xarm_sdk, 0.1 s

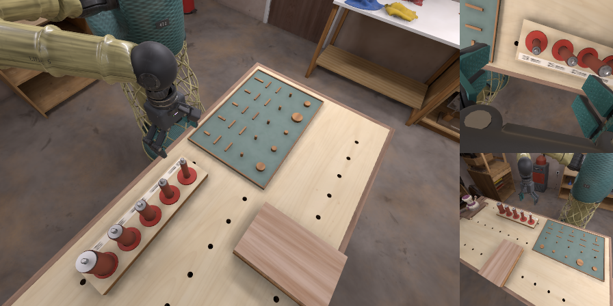R 716 -260 1182, 1 0 -100, 26 -97 0, 112. Base. Camera 1072 -383 1697, -37 35 -86, 63 78 4
arm.set_servo_cartesian([715.9, -260.4, 1182.2, -179.8, -0.3, 15.0])
arm.set_gripper_position(850)
base.move(0.0, 0.0, 0.0)

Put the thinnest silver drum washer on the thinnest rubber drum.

arm.set_servo_cartesian([716.9, -260.4, 1188.8, -180.0, -0.1, 15.1])
